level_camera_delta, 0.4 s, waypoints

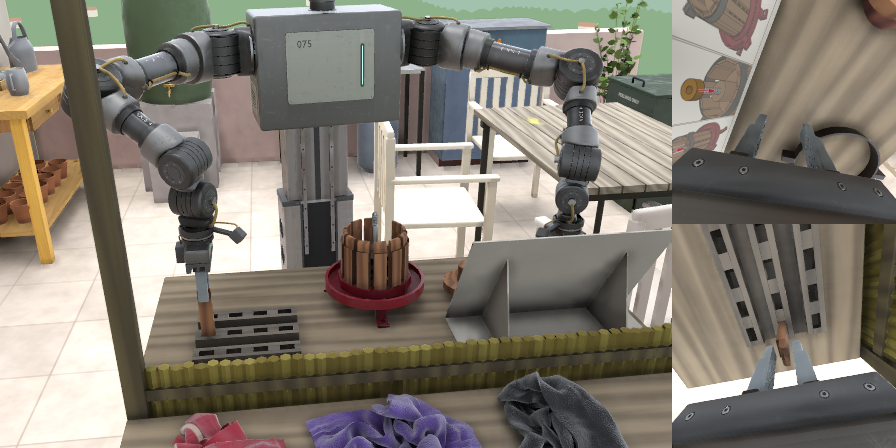R -285 670 1172, 0 100 0, 13 0 -99, 24. L 525 752 1367, 0 100 0, -34 0 94, 48. Base. Camera 802, -1 41 91, 100 2 0

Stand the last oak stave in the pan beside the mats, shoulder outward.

R502500498500500500476 L499499500500501500500 B500500500
